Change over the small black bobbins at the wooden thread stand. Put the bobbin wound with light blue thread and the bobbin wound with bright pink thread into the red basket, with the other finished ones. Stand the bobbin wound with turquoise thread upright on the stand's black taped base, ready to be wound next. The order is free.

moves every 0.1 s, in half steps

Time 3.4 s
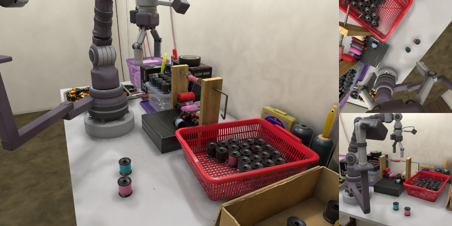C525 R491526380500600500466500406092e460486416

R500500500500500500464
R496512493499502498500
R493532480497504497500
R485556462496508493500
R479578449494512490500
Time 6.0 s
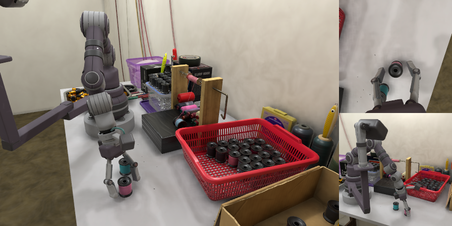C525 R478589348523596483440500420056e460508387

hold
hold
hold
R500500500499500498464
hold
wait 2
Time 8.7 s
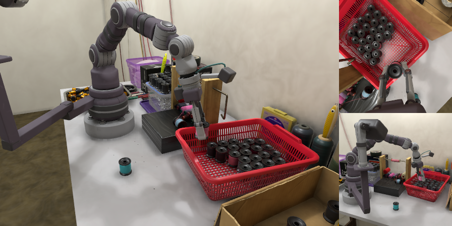C525 R524562364528596493477500403029e475502399

R566586527502474499500
R537608515500478497500
R515608505499482498500
R503596500500486500500
R499576498500490500500
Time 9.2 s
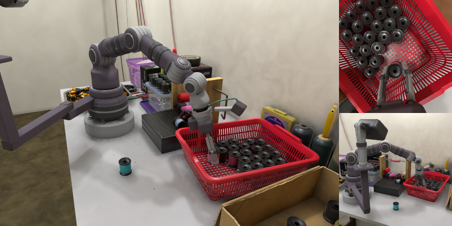C525 R530583367529596498491500400029e483516396

R497556500
R499536498
R500518500
hold
hold
hold
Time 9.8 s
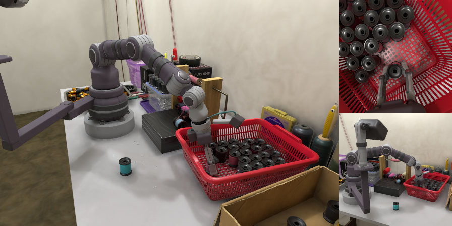C525 R530589367530595498493500400029e484521395

R500500500500500500514
hold
hold
hold
hold
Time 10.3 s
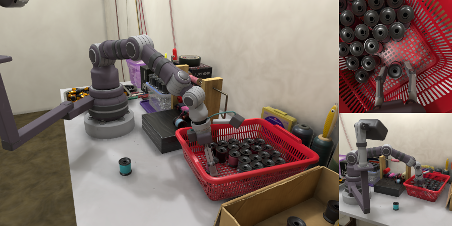C525 R530589367530595498493500400043e484521395

hold
R500486500501502502500
R500460500500508503500
R498432501502518506500
R495412504504530507500
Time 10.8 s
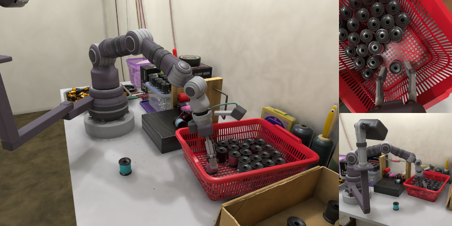C525 R530582367528596497487501401043e483518396

R490406506508538509500
R482410513508544512500
R473424521508546512500
R464442532508546512500
R453460541508546512500
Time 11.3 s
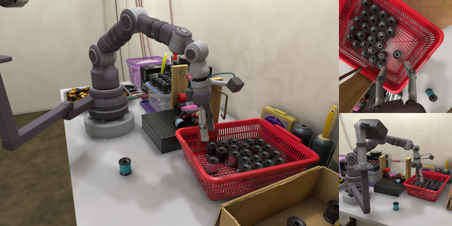C525 R525565371519598495456504410043e480506401

R449476548508546512500
R446488553508546512500
R451494559508546512500
R456494565508546512500
R466494573508546512500
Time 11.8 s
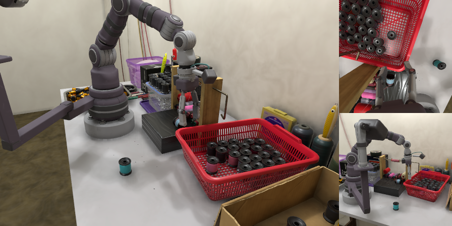C525 R515562383509599495429503430043e475495408

R472494580509546513500
R480494589509544513500
R486506584509540511500
R490524565507532508500
R495534539504522505500
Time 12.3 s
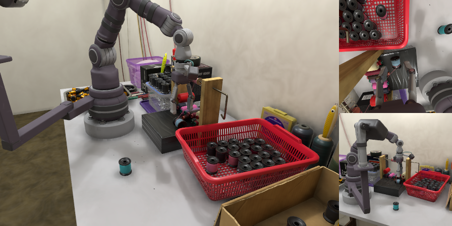C525 R511563399501600499411500454043e472491413

R497526518
R500512506501504502500
hold
R500500500
hold
R500504500500500500503
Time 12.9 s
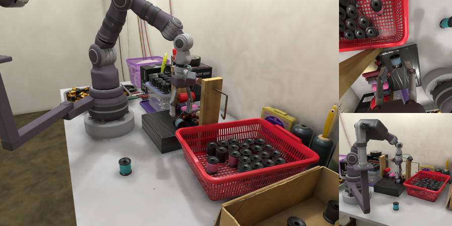C525 R511566401500600500410500457043e473492413

R500524500
R498546501
R498556501e520522477
R498550501
R499532498
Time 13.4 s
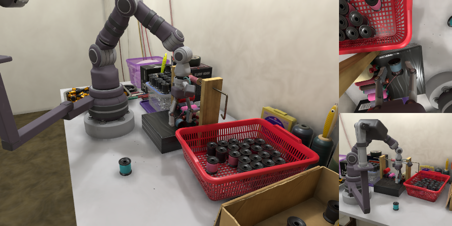C525 R511574401500600500410500457046e476495410

R499516498
hold
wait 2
R500500500500500500474
hold
hold
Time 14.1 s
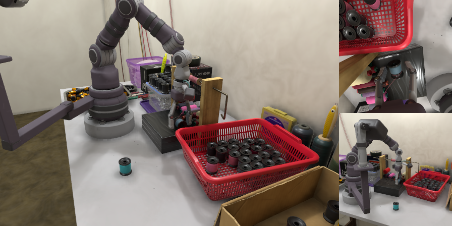C525 R511576401500600500410500457045e477496409

hold
hold
hold
hold
hold
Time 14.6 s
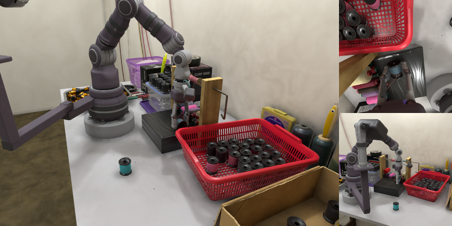C525 R511576401500600500410500457026e477496409

R500498500500500500492
R500488500
R500474500500498500500
R500454497500492500500
R501442492500484500500
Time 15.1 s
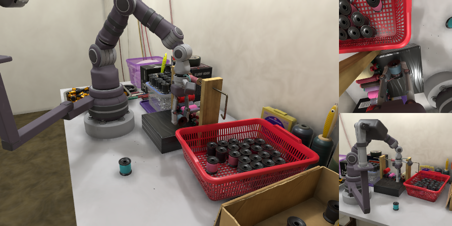C525 R511571401500600500411500454026e476495410

R500440473500474500500
R499448453500466500500
R501466438500462500500
R506484434500464500500
R511498440500468500500
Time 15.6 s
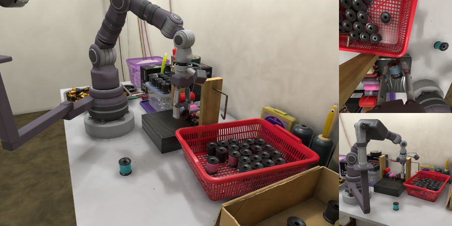C525 R511562390500600500424500435026e473493410

R516504449500470500500
R525504456500470500500
R532504461498470501500
R538508464498470501500
R539512468499470498500
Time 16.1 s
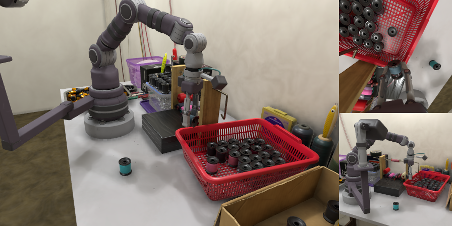C525 R517564381499600500440500420026e479500406

R536520474499472498500
R531528478499474498500
R524536485500474500500
R519540488500476500500
R513542491500476500500
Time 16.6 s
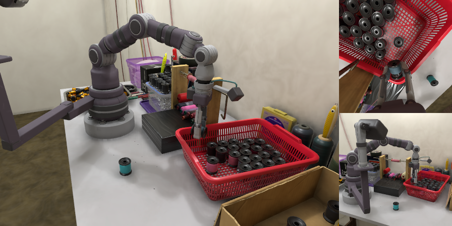C525 R523570377500600500457500410026e485509404

R510544494500478500500
R506546495500478500500
R503548497500480500500
R502546499499480498500
R502546499499482498500
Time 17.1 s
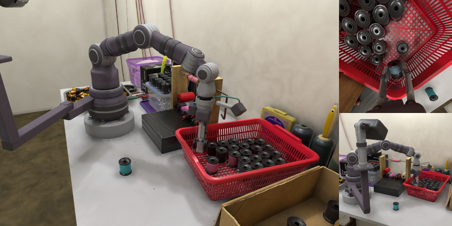C525 R524580376500600500472500404026e488515402

R500544500500484500500
R500542500500488500500
R500536500
R500532500
R500522500
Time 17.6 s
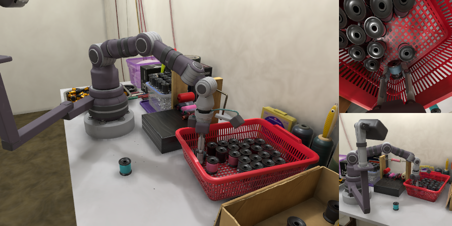C525 R524588376500600500478500402026e489520401

hold
hold
hold
hold
hold
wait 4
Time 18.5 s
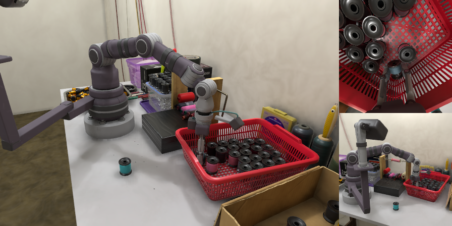C525 R524589376500600500478500402026e489520401

hold
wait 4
R500500500500500500517
hold
hold
hold
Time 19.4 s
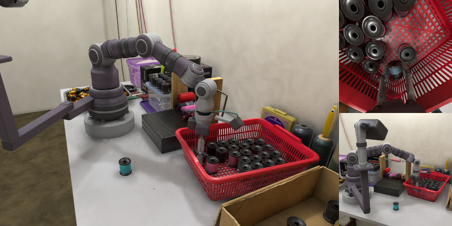C525 R524589376500600500478500402033e489520401

hold
hold
hold
R500482500
R500456500
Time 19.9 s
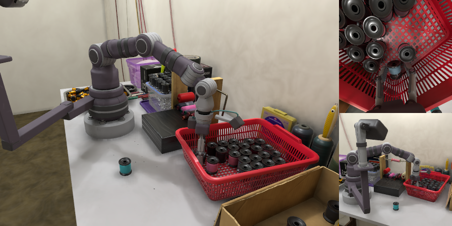C525 R524587376500600500478500402043e489520401

R499420498500502500500
R495394497500508500500
R475386493500514500500
R450392488500518500500
R418422479501520502500
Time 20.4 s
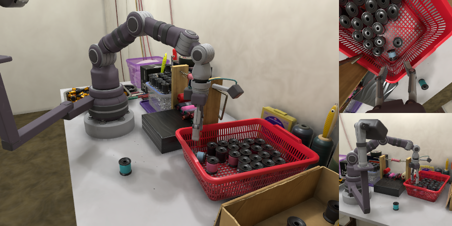C525 R519566375500600499471500404043e484508403

R393456472501524502500
R377490469501524502500
R369510469500526500500
R369522472500524500500
R368526475500524500500
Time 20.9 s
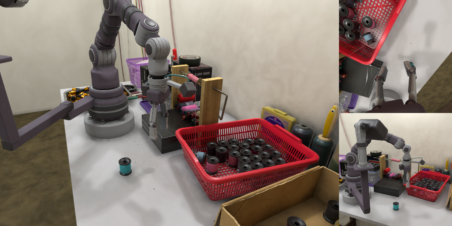C525 R494565369501600500454500411043e470495403

R377538481501522502500
R389554486501520502500
R418566492500516503500
R452570497
R480554499498504501500
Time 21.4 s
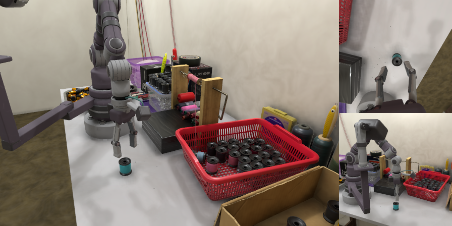C525 R475577367500600500444500417043e465496400

R492532499
hold
hold
hold
R502524499500500500513
R502546499
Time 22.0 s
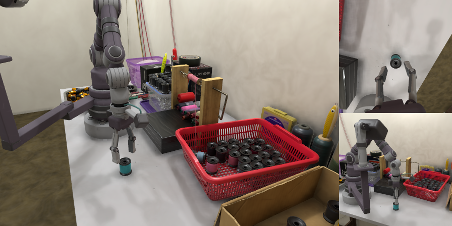C525 R475580366500600500444500417043e465498397

R500558500
R500550500
R499532498
hold
R500506500
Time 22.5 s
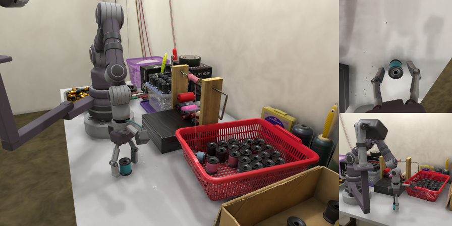C525 R475589366500600500444500417056e467503393

hold
hold
hold
R500500500500500500464
hold
hold
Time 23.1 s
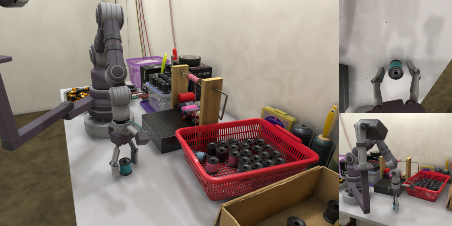C525 R475590366500600500444500417053e467503393

hold
hold
hold
hold
hold
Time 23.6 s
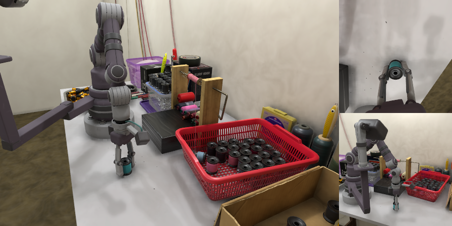C525 R475590366500600500444500417029e467503393

hold
hold
R500486500
R501462502
R510442515500498500500
R526432538500494500500
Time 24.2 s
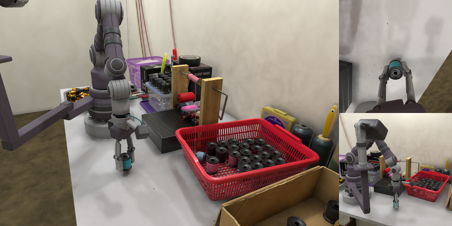C525 R475585367500600500444500417029e466500395

R544436565500488500500
R557446586502482499500
R566458596503478500500
R569464602503476500500
R570466604501474502500
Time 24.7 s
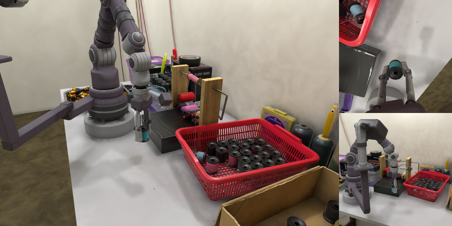C525 R487573383500600500455500411029e467491409

R570466604500474500500
R567472601502476499500
R562480595502480499500
R550502575502486499500
R532528549
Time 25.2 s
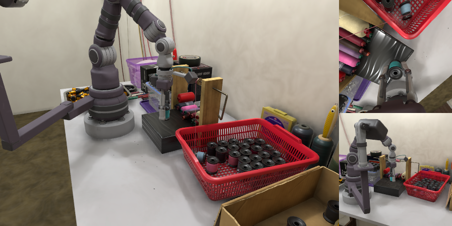C525 R500568403500600499469499405029e468488417

R515544524
R505544509
R501530502
R500516500
R500506500
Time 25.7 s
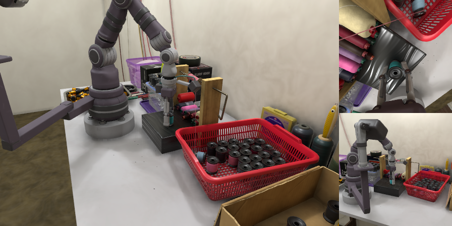C525 R502576406500600500471500404029e473491415

hold
hold
R500500500500500500533
hold
hold
hold
